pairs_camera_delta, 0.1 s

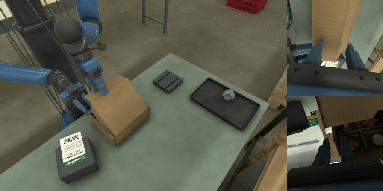R -216 49 672, 75 56 -36, 67 -60 45, 26. L -161 -22 631, 30 79 53, 65 24 -72, 55. Base. Camera 1476, -2 -64 -77

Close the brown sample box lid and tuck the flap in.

R: position x=-15 y=+5 z=-13 rotation rx=+2.9 ry=-0.5 rz=+5.7 | L: position x=+0 y=+1 z=+0 rotation rx=-0.1 ry=+0.0 rz=+0.0 | base forward=+0 left=+0 turn_left=+0.0
